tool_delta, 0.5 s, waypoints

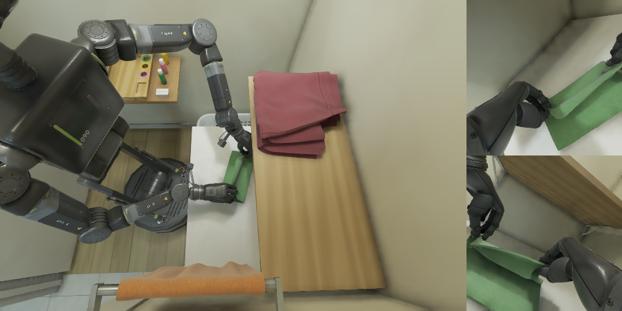R 25 904 222, 66 74 12, 75 -65 -10, 0, tips 16 39 126, 23 51 126, 4 49 126, -13 47 122, -28 49 109. L 76 918 394, -6 99 -10, -94 -2 34, 0, tips 15 -45 123, 24 -58 126, 5 -46 121, -10 -43 56, -22 -42 51. Base. Camera 987, 2 92 39, 100 -3 0

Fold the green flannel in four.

R493553507513503501500t503533484i495481492m501490494r500500500l500500500 L499471482517504501500t504482491i497516494m500502499r500500500l500500500
